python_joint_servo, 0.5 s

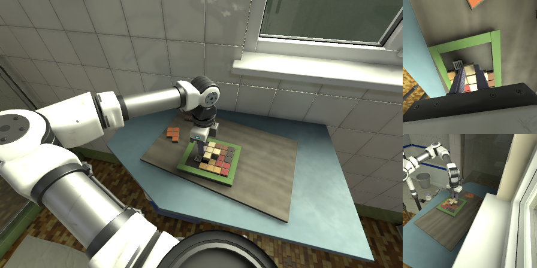R joints -75 106 90 122 77 82 51, 634 96 72, 0 1 -100, 99 -12 0, 23. Torso joints 543. Base. Camera 248 17 555, 67 15 -73, 21 -98 0
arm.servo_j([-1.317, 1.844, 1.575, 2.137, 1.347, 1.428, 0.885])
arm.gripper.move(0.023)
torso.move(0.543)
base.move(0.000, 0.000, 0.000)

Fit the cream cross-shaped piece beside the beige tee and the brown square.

arm.servo_j([-1.337, 1.840, 1.582, 2.145, 1.356, 1.426, 0.902])
arm.gripper.move(0.015)
